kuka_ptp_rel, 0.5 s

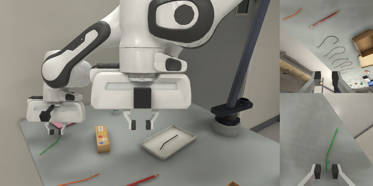R joints -110 -53 122 124 95 52 68, 601 -238 40, 17 30 -94, 86 -50 0, 22. L joints 77 -9 -48 140 -25 49 -70, 479 160 238, 10 19 -98, -89 45 0, 22. Camera 689 527 476, -45 -81 -37, -87 49 1

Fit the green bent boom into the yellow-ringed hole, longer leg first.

R: PTP_REL {A1 -1.21, A2 -1.66, A3 1.56, A4 -0.69, A5 2.11, A6 -0.26, A7 -0.93}
